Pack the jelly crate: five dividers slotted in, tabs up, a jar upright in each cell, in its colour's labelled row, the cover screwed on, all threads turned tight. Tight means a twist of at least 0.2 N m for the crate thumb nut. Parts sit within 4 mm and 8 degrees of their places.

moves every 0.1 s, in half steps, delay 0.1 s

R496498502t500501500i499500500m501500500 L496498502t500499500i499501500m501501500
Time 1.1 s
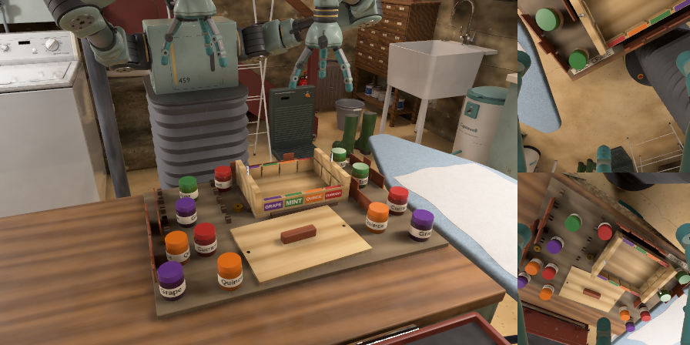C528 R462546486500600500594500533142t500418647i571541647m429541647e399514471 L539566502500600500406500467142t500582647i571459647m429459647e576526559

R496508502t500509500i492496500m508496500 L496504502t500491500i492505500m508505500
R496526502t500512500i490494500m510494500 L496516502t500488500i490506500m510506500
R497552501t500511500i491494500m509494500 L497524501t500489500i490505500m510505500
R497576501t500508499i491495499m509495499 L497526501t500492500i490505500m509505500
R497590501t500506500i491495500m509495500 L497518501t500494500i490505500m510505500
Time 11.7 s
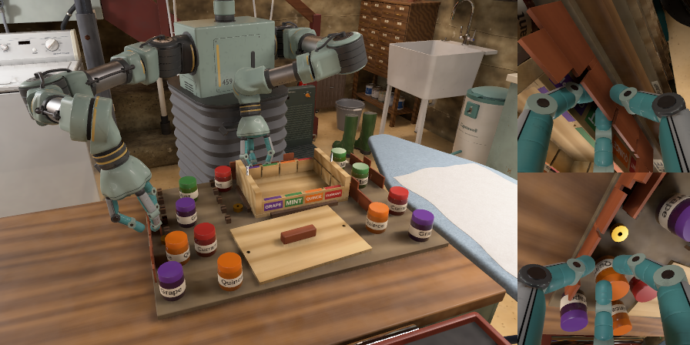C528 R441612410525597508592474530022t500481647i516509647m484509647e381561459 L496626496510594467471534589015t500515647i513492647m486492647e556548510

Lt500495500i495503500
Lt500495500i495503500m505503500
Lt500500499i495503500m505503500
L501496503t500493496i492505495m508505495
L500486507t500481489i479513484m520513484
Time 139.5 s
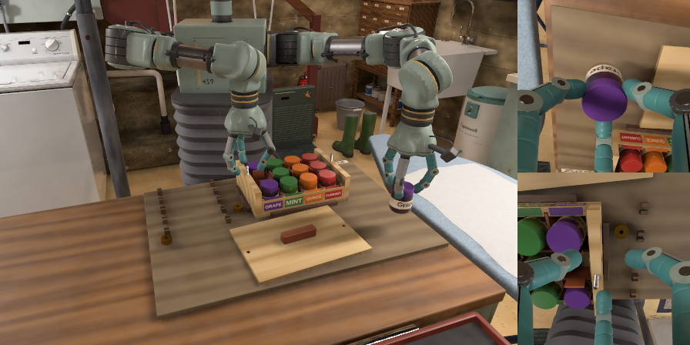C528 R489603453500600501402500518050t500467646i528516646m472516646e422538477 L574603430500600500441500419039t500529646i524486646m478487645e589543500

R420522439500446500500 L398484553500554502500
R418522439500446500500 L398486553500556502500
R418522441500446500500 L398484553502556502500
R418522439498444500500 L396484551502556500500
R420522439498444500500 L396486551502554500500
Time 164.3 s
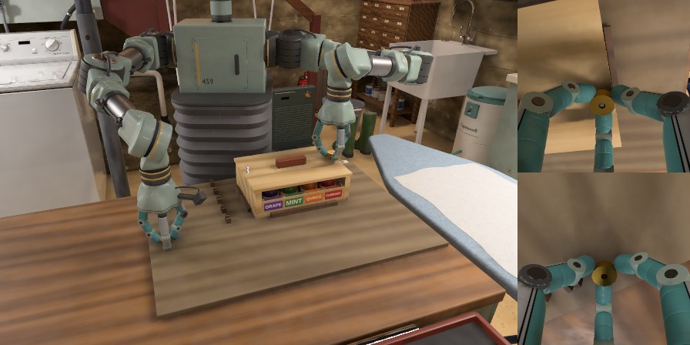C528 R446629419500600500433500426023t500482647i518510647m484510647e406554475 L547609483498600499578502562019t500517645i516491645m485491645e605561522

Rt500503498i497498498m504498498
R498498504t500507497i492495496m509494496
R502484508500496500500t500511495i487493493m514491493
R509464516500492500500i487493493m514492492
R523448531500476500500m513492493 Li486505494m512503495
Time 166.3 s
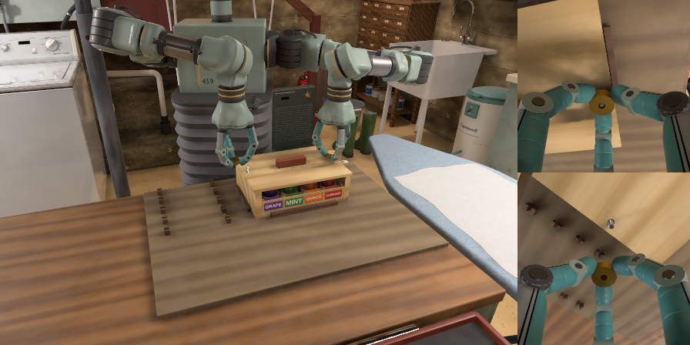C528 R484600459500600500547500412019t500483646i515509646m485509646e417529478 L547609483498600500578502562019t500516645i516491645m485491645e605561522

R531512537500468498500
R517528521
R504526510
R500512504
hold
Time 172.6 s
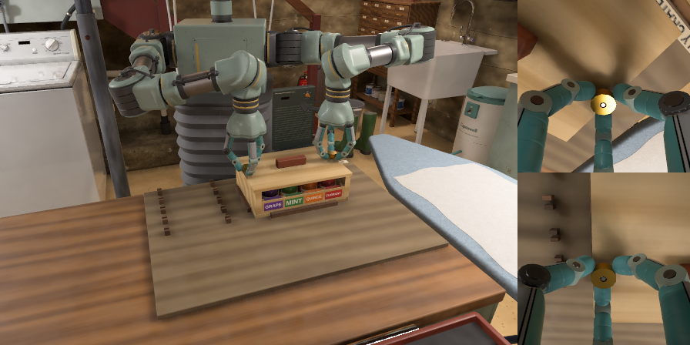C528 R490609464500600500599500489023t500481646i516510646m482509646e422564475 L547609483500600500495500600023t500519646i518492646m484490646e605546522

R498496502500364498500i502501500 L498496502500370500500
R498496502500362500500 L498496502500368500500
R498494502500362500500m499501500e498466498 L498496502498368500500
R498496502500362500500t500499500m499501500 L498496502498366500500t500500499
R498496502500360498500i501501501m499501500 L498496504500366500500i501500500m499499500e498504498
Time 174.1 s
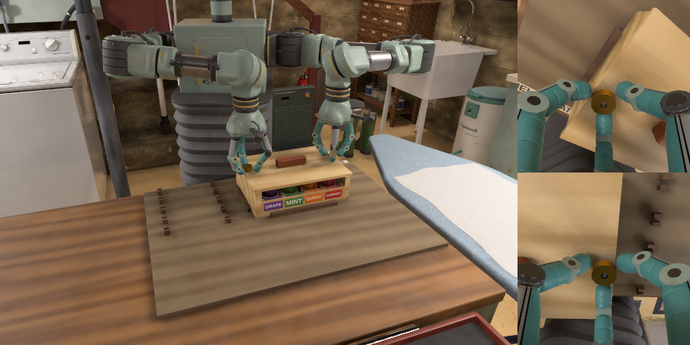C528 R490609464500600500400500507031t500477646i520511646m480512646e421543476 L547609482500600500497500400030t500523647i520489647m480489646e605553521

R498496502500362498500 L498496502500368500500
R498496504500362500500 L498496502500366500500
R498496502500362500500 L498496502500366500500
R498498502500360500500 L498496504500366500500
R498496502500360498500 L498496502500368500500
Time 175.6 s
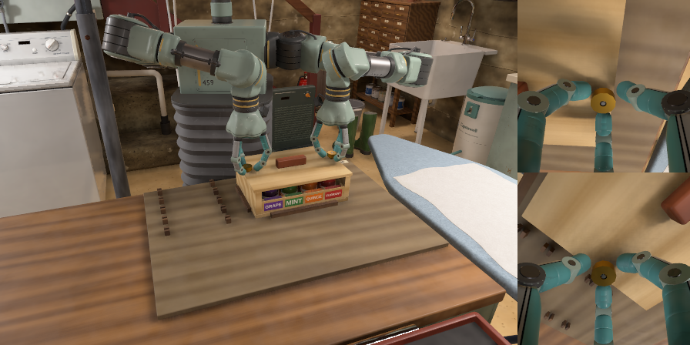C528 R490608464500600500552500415031t500477646i520511646m480512646e423533478 L547608483500600500561500579030t500523647i520489647m480488646e604561520

hold
R498498504500504500500t500505500i496498500m504498500 L498498502500504500500t500495500i496502500m504502500
R498498504500508500500 L498498502500508500500
R498498504500514500500 L498498502500514500500t500495500i496503500m504502500
R496498502500522500500t500505500i496498500m504498500 L498496502500522500500t500495500i499500500m504503500
R498498502500540500500i496498500m504498500 L498496502500542500500t500499500m504503500
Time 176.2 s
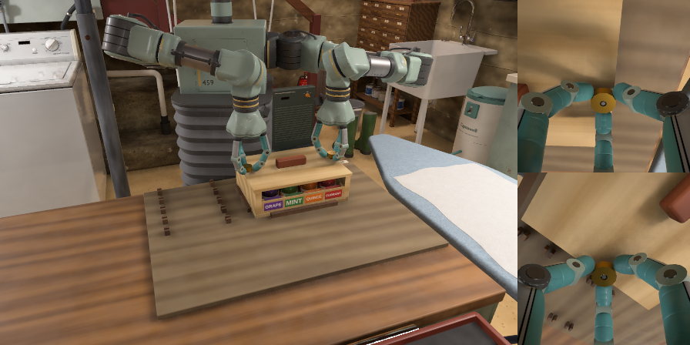C528 R490608464500600500549500413023t500481646i517510646m483510646e423533478 L547608483500600500564500577023t500519647i517490647m483490646e604561520

R498498502500564500500t500502499i497499499m502498499 L498496502500564500500t500497499i496503498m502502499
R498498502500594500500t500505497i492496496m507495496e498518494 L498498502500592500500t500494496i491506495m507503496
R498498502500618500500t500509495i487494493m512492493 L498498502500614500500t500494497i493505497m505501497
R496498502498634500500t500510495i486494492m513491492 L498498502498628500500t500494497i493506496m507501496
R496498502498638500500m512492493 L496496502498632500500t500494497i492507496m509502496
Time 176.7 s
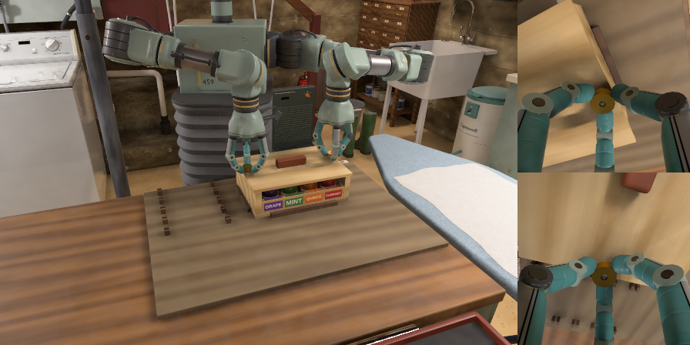C528 R491608464500600501496501400019t500483646i516508646m484510646e422535477 L547608483500600501594500533020t500517646i516490646m484492646e605559521

R496496502498640500500t500509496i487495494 L496496504500632500500t500493497i490508495m510503496
R496496502500640500500 L496496502500632498500t500492496i489508494m511504495
R496496504500640500500e500528494 L496496502500634498500t500491496i488509494m513504494
R496496504500638500500 L498496504500634500500t500490496m514504494
R496498504500638500500 L498496504500634500500
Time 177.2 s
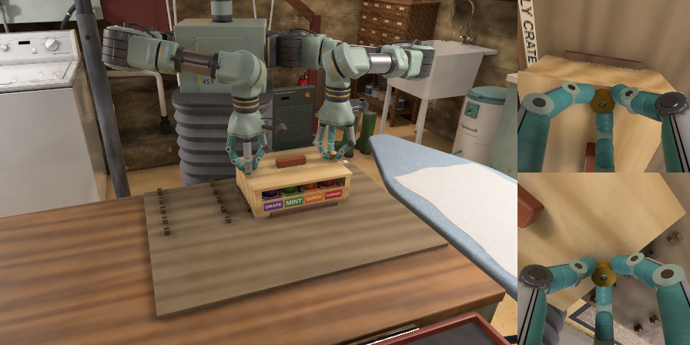C528 R491609464500600500410500455019t500483646i516507646m485509646e422539476 L547609482500600500578500437019t500517646i515490646m484492646e605556521

R496498504500638500500i486496494m511492494 L498496504500632500500i488510493
R496498504500640500500 L498496504500632500500
R496496504500640500500 L498496504500632500500
R498498506500640502500 L500496504500632500500
R498498506500638502500 L500496504500634500500
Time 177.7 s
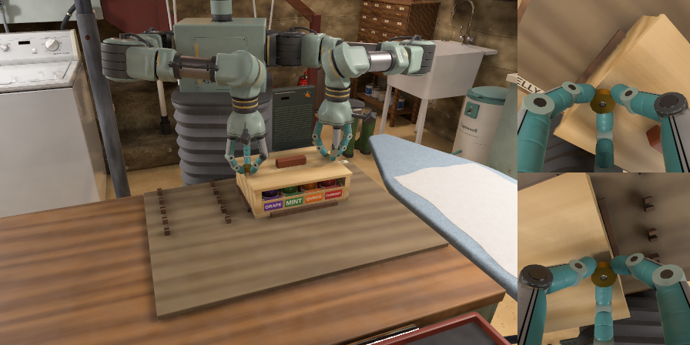C528 R490609464501600500418500557018t500483646i515508646m484509646e420544475 L546609482500600500486500401018t500517646i515491646m484492646e605553521

R498498506500638502500e506536498 L500496504500634500500m514503493
R498498504500638500500 L500498504500634500500
R498498504500640500500 L500498502500632500500e498486498
R498498504500640500500 L500496502500632500500
R500498504500640500500 L500496502500632500500
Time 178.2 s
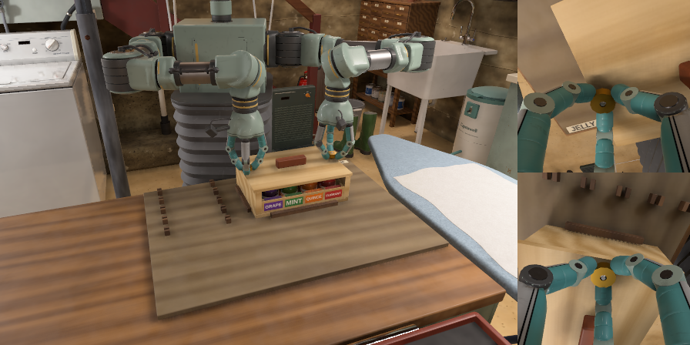C528 R490609464500600500511500599018t500483646i515508646m484509646e420551475 L546609483500600500408500461018t500517646i515491646m485493646e605551521

R500498504500638500500 L500496502500632500500m514502494
R500498504500638500500 L500498500498632500500
R500498502500638500500 L500498500498634500500
R500498502500638500500e510542504 L500498500500634500500e498486498
R498498502500634500500 L500496500500634498500
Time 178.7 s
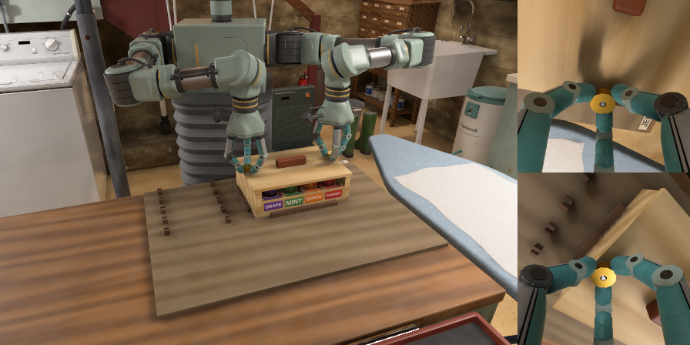C528 R490609464500600500593500538018t500483646i515508646m484509646e421559475 L546609483500600500419500558018t500517646i516491646m485492646e605548522

R498498502500610500500 L498496500500632498500
R498498502500580500500 L498498500500628500500
R498498502500544500500t500507497i489498495m510493495 L498498500500606500500
R498498502500520500500t500506497i491499496m508494496 L498496500500578500500
L498496500500544500500
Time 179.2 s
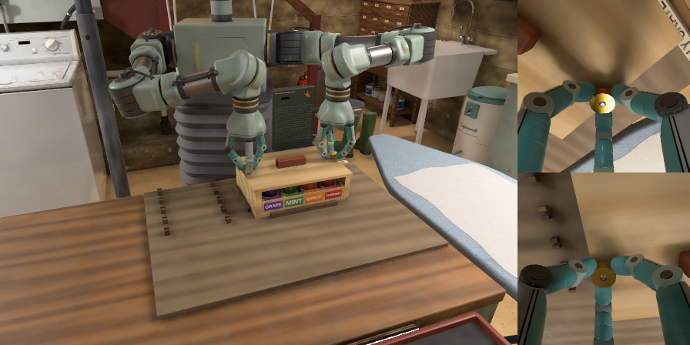C528 R490609464500600500593500463018t500483646i515508646m484509646e422565475 L547609483500600500503500600018t500517646i516492646m485492646e605546522

L498496500500520500500
Ri492498496m509495495
hold
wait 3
R496498500
hold
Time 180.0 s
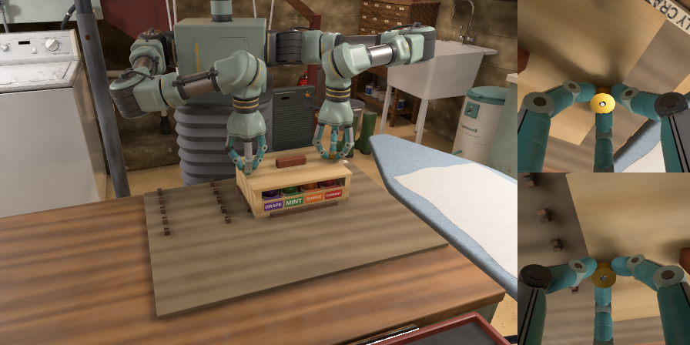C528 R490609464500600500592500461019t500483646i515509646m484509646e423565475 L547609483500600501523500597018t500517646i516492646m486492646e605545522

hold
R498498500i490496495m510494495
Rt500508497i489495495m512494495
Rt500509496i487494494m513493494 Li487507493m513502494
Rt500507497i491496496m510495496 Lt500492496i490506495m510502496
R498498500500494500500t500502499i497499499m503498499 L496498500498494500500t500497499i497502499m503501499
R498498498500484500500t500499500i501501500m499500500 L496498500498484500500t500501500i501500500m499500500
R498498498500458500500t500498500i502501500m498501500 L496498500500458500500t500502500i502499500m498499500
R498498498500432498500t500497500i503502500m497502500 L496498500500432500500t500503500i503498500m498498500
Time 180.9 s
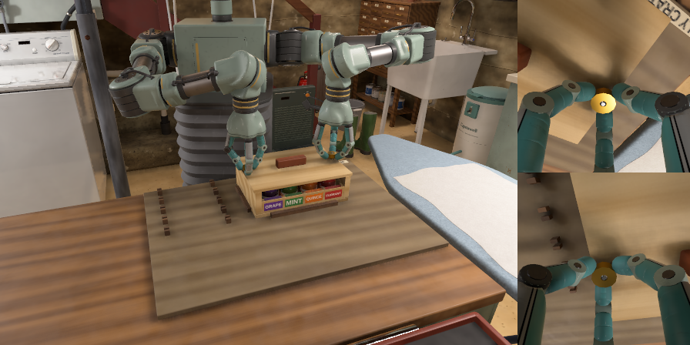C528 R490609464500600501594501466021t500482646i516510646m483509646e422565475 L547609483500600500517500598021t500519647i517491647m484492646e605546522

R498498500500400498500 L498498502500402500500t500503500i503498500m497498500e498500498
R498498502500378498500m499501500 L498496504500382500500m498498500
R500496504498364500500 L498496504500370500500t500502500i501499500
R498496506498362500500 L498496504500366500500m499499500
R498496504500360500500e502468498 L498498504500366500500i500499500
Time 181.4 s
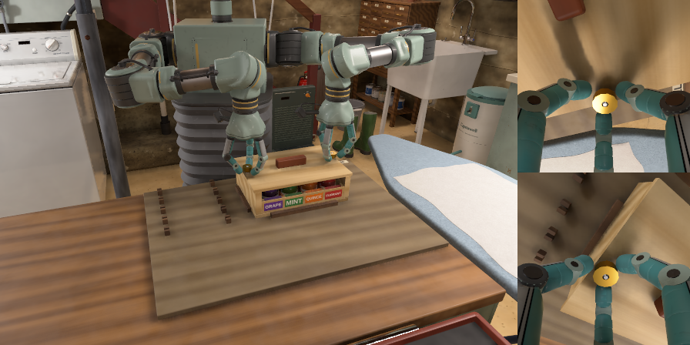C528 R490609464500600500588500547027t500480646i519512646m481511646e421559475 L546609482500600500441500580029t500523647i520489647m481489646e605546522

R498496502500360500500t500498500 L498498502500366500500m499499501
R498496500500360500500i501500500m499500500 L498496502500368500500
R498498502500362498500t500498500m499501500 L498498502500368500500
R498498504500362498500 L498496504500366500500
R498498504500362500500 L498496502500366500500
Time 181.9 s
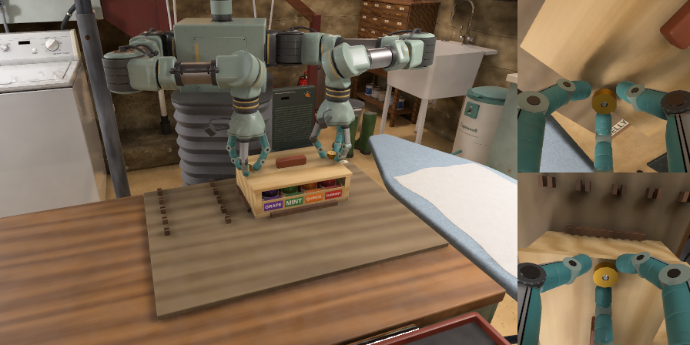C528 R490609464500600500501500600029t500478646i519511646m480511646e421551475 L547609482500600500400500491030t500523647i520489647m480488647e605549522

R498496502500360500500t500499500e504472504 L498496502500366500500
R498496502500360500500 L498498502500368500500e498512496
R498496502500360500500 L498498502500366498500
R496494502500360498500 L498496502500366498500
R496498502500360498500e504484502 L496498502500366500500
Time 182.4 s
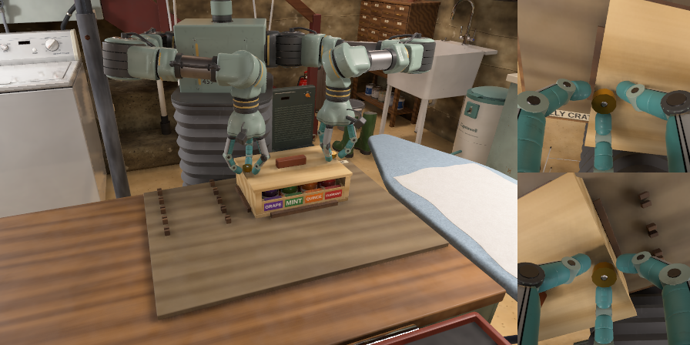C528 R491609464500600500412500548030t500477646i520512646m480512646e421544476 L547608482500600500457500410030t500523647i520489647m480488647e605552521

R496498502500360500500 L496498504500368500500
R498498502500360500500 L498496502498368500500
R498498502500362500500 L498496502500368500500
R500496504500362498500 L498496502500366500500
R498496504500360498500 L498498502500366500500e496510494
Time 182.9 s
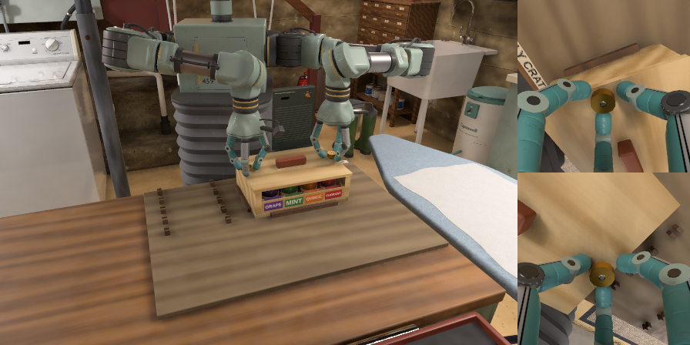C528 R490609464500600500416500445030t500477646i520512646m480512646e422539476 L547609482500600500555500417030t500523647i520489647m480488647e605555521

R498496504500360500500 L498498502500366500500
R496498502500360500500e506494502 L498498502500366500500
R498498502500360500500 L498498504500366500500
R498498502500366500500 L498498502500368500500
R498496500500390500500 L498496502500368500500
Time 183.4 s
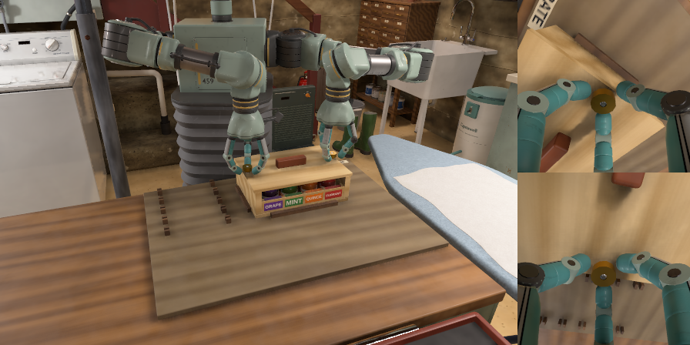C528 R490609464500600500509500400030t500477646i520512646m480512646e422535477 L547609483500600500600500505030t500523647i520489647m480488647e605558521

R498496502500420500500 L498496502500372500500
R498498502500454500500 L498496504500392500500
L496496502500422500500
L496498502500456500500
L498498502
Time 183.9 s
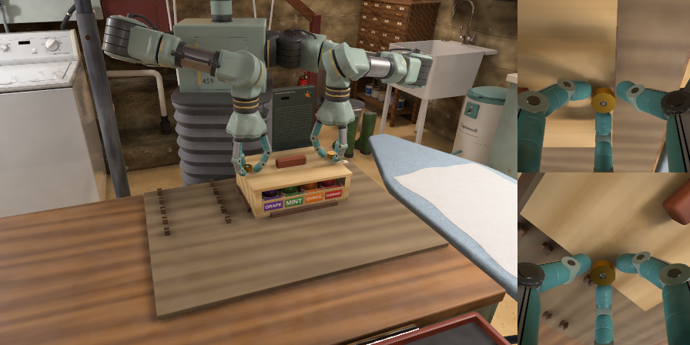C528 R490609464500600500554500416030t500477646i520512646m480512646e423533478 L547609483500600500564500577030t500523647i520489647m480488647e604562520

hold
hold
hold
R498496502500504498500t500503500i497498500m503498500 L498496502500504500500t500495500i496502500m504503500e502492500
R498498502500508498500 L498496502500508500500t500494500m505503500
R496498502500516500500t500504500i497498500m503498500 L498496502500514500500t500494500i496502500m505503500
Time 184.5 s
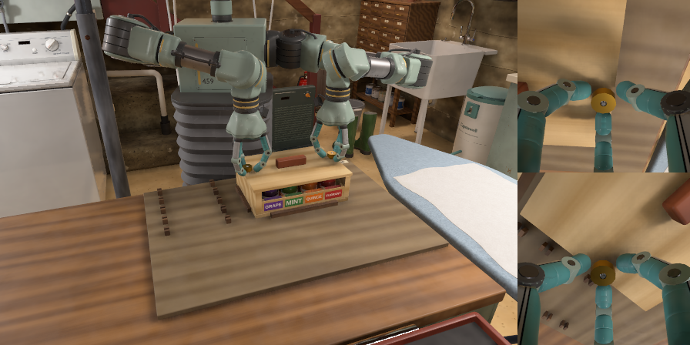C528 R490609464500600500553500415029t500477646i519511646m480512646e423534478 L547609483500600500561500579029t500522647i520489647m481488647e604562520

R496496502500522500500t500504500i496498500m504498500 L498496502500522500500t500496500i496503500m504503500
R498496502500542500500t500499500i496498500 L498498502500542500500t500497498i497502498m504502498
R498498502500564500500t500498500i501500500m504498500 L498498502500564498500t500493496i492505495m509505495
R498498502500594500500t500503499i496498498m502498499 L498498502500592498500t500489494i487508492m514507492
R498498502500618500500t500508497i491496495m507495496 L498496502500614500500t500489495i487509493m514508492
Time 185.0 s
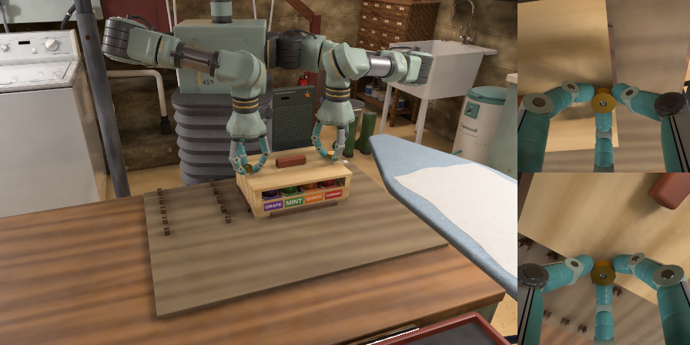C528 R490609464500600500530500405023t500479646i517509647m485509647e423534477 L547609483500600500579500562020t500518647i516490646m485491647e604561520

R498498504500632500500t500512496i486493493m511493493 L498496502500626500500
R498498504500638500500m511492493 L498496502500632500500
R498496504498640500500i489493494e500522494 L498496502498632500500m513507493
R498496502498640500500 L498496502500632500500
R500496502500640500500 L498496502500632500500
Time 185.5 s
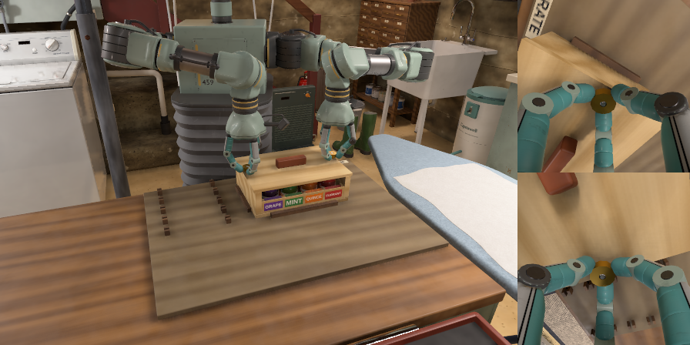C528 R490609464500600500438500422018t500482646i514509645m487509646e422537477 L547609482500600500596500473019t500517646i516490646m485491646e605558521

R500498502500640500500 L498496502500634500500
R500498502500640500500 L498496502500634500500
R500496502500638500500 L498496502500632500500
R500496502500638500500e500528496 L498496502500632500500
R500498500500640500500 L498496502500632500500
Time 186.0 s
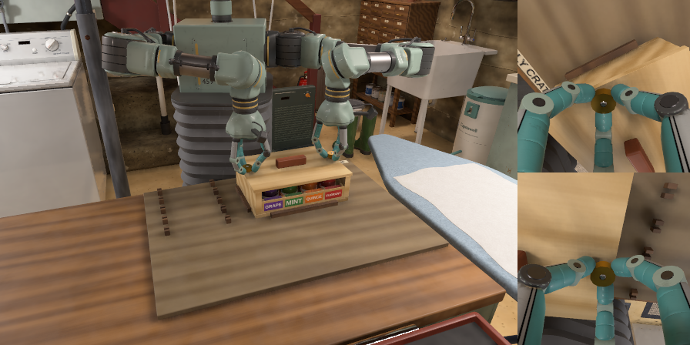C528 R490609464500600501402500517018t500482646i514509645m486510646e421542476 L547609483500600500527500404019t500517646i515490646m485491646e605555521

R498498500498640502500 L498496502500634500500
R498498500498640502500 L498496502500632500500
R498498500500640502500 L498496502500632500500
R498498500500640500500e502536498 L498496502500632500500e498482498
R498498500500640500500 L498496502500634500500i489509494
